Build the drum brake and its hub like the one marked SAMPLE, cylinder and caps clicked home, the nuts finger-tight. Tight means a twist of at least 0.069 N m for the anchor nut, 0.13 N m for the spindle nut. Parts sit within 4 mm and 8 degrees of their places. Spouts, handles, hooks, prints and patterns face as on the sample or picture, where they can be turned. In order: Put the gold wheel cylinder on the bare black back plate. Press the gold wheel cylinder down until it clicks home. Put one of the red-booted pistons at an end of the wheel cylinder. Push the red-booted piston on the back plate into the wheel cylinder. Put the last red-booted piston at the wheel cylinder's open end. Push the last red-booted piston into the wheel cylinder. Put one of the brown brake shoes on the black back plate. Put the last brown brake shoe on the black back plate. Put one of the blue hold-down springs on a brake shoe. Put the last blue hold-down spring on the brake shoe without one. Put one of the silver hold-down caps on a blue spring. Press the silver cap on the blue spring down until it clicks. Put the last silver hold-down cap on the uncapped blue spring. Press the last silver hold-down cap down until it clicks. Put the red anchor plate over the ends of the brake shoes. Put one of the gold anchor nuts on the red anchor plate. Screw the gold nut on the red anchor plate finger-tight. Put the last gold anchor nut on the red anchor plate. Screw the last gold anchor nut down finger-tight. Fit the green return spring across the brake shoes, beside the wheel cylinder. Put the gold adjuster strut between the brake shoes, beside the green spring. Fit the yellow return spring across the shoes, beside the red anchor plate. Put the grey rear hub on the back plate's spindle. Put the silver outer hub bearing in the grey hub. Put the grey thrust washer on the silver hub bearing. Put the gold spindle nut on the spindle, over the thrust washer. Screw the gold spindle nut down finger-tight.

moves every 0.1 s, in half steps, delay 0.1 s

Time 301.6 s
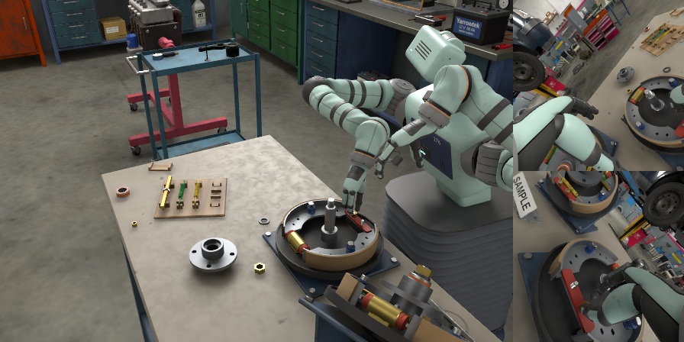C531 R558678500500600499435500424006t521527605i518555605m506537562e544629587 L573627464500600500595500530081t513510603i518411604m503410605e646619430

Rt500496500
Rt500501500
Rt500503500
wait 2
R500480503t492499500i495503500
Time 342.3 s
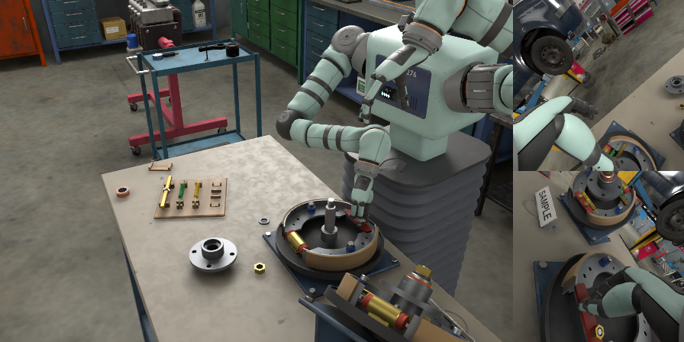C531 R562680492500600500447500415000t525531606i518552606m505536562e522647565 L554582438500600500584500554081t513510603i518411604m503410605e638570431

R499480502
Rt494517495
Rt497517495i499488497
Rt504516494i499490497
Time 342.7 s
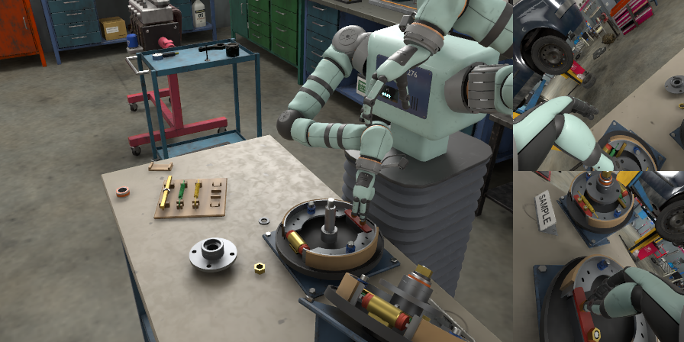C531 R563678491500600500447500415000t518537605i519545604m505536562e522646564 L555582438500600500584500554081t513510603i518411604m503410605e638569431

Rt503514494
Rt501514494
Rt500509496i499496498
Rt502486500i498510500
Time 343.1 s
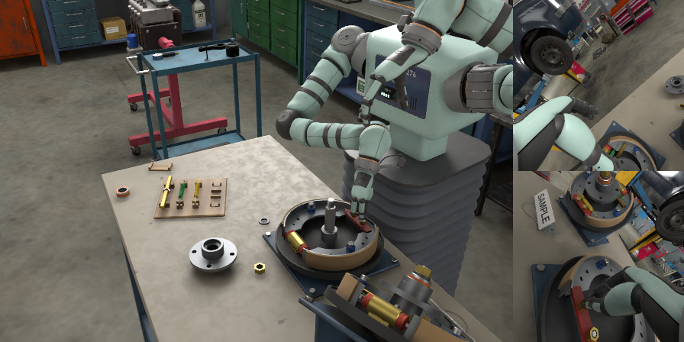C531 R562678491500600500447500415000t519539604i520547606m505536562e522646564 L554582438500600500584500554081t513510603i518411604m503410605e638570431

Rt502486500
Rt501484501i499507500
Rt500486501
Rt500494500
